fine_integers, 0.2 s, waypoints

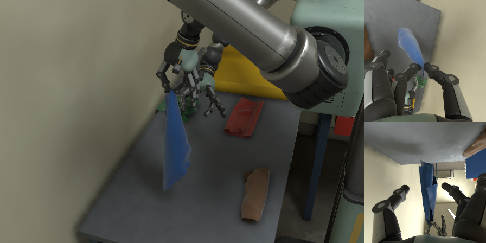R 457 -104 191, 1 89 -46, -100 1 -1, 69, tips 0 -44 145, 23 102 129, 0 43 147, -23 102 129. L 450 100 412, 35 11 -93, 93 9 36, 0, tips 0 5 144, 23 -78 145, 0 -7 148, -23 -78 145. Base. Camera 60 932 998, 32 -73 -61, -94 -35 -7
45705,-10394,19106,-15525,15480,9253,6935,0,-4416,14483,2303,10199,12940,0,4289,14691,-2303,10234,12948,45049,10037,41196,19374,21675,4803,0,0,481,14406,2303,-7763,14509,0,-727,14826,-2303,-7772,14480,0,0,0

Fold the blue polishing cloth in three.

45710,-10295,19090,-15591,15531,9179,6994,0,-4454,14482,2303,10228,12914,0,4326,14692,-2303,10265,12923,45049,10037,41196,19641,21020,6055,15,0,-1324,13415,2303,-7769,14504,0,2575,12863,-2303,-7902,14473,-34,-52,-1
